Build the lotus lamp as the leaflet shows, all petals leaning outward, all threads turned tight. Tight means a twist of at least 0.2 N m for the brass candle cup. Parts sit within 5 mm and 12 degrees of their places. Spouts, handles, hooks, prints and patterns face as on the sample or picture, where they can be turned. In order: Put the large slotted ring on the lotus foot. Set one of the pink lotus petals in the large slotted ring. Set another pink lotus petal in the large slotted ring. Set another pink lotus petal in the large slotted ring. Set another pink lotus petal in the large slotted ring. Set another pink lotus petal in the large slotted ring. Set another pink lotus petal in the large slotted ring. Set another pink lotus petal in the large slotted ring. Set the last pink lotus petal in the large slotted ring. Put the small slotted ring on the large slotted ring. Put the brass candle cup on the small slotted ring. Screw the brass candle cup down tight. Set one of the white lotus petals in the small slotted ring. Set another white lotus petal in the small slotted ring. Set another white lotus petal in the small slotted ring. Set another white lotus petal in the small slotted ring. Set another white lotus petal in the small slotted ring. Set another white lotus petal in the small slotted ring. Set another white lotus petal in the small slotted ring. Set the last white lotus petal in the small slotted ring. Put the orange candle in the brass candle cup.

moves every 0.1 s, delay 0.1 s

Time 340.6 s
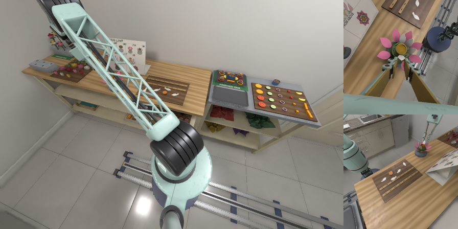C554 R359650469534594495504493400025e406528394

R499496500500500508500
hold
hold
hold
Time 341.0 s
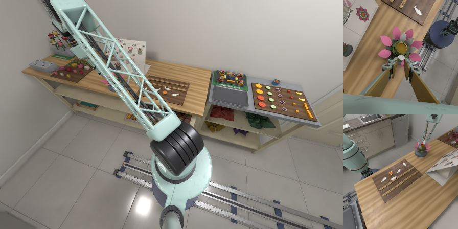C554 R358649469527596495505494400025e409522393

hold
hold
hold
hold
R500501500500500501500
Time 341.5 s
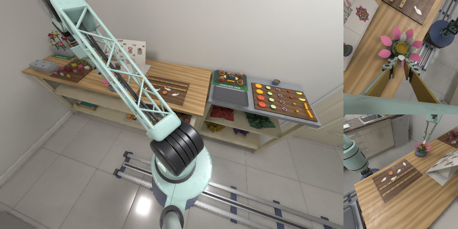C554 R358649469528596495505493400025e409523393

R499503501499501502500
R498504501499501503500
R499506501
R500506500
